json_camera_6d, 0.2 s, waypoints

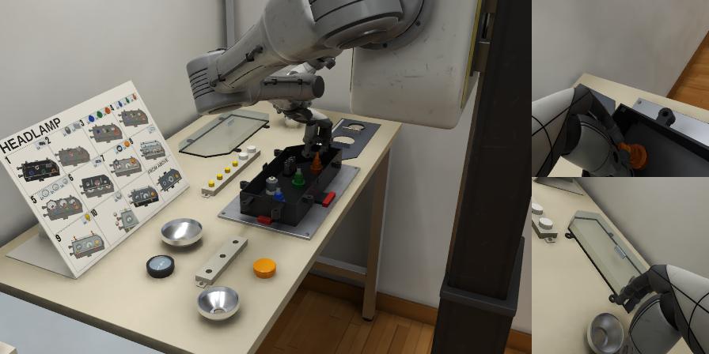R 86 -217 1766, 0 89 46, -100 1 -1, 71, tips 12 8 134, 26 94 136, 7 94 136, -11 44 71. L 132 -58 1470, 0 88 47, -78 30 -56, 1, tips 17 -38 123, 19 -62 124, 7 -47 71, -11 -46 63. Base. Camera 694, -1 -88 -47
{"right": {"position": [0.086, -0.217, 1.766], "rotation": [0.009, 0.463, -0.886, -1.000, 0.008, -0.006], "gripper": 0.071, "thumb": [0.012, 0.008, 0.134], "index": [0.026, 0.094, 0.136], "middle": [0.007, 0.094, 0.136], "ring": [-0.011, 0.044, 0.071]}, "left": {"position": [0.132, -0.058, 1.470], "rotation": [0.631, 0.360, -0.688, -0.776, 0.297, -0.556], "gripper": 0.001, "thumb": [0.017, -0.038, 0.123], "index": [0.019, -0.062, 0.124], "middle": [0.007, -0.047, 0.071], "ring": [-0.011, -0.046, 0.063]}, "base": [0.000, 0.000, 0.000]}

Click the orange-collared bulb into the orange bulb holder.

{"right": {"position": [0.085, -0.197, 1.775], "rotation": [0.009, 0.465, -0.885, -1.000, 0.008, -0.006], "gripper": 0.065, "thumb": [0.013, 0.011, 0.134], "index": [0.026, 0.090, 0.136], "middle": [0.007, 0.089, 0.136], "ring": [-0.011, 0.044, 0.071]}, "left": {"position": [0.132, -0.057, 1.470], "rotation": [0.630, 0.360, -0.688, -0.776, 0.297, -0.556], "gripper": 0.002, "thumb": [0.018, -0.037, 0.123], "index": [0.019, -0.064, 0.123], "middle": [0.007, -0.047, 0.072], "ring": [-0.011, -0.045, 0.064]}, "base": [0.000, 0.000, 0.000]}
